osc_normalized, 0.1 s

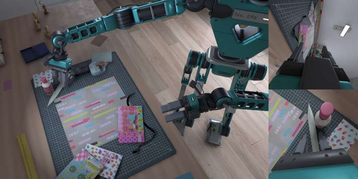R 394 -746 30, 42 -2 -91, -3 -100 1, 38. L 468 -233 114, 41 -86 -29, 9 -28 96, 66. Camera 921 -220 868, -56 -18 -81, -29 96 -1

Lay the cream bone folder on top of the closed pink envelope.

[0.002, 0.002, -0.011, -0.008, 0.006, -0.007, 0.19, 0.000, 0.000, 0.000, 0.000, 0.000, 0.000, -0.40]
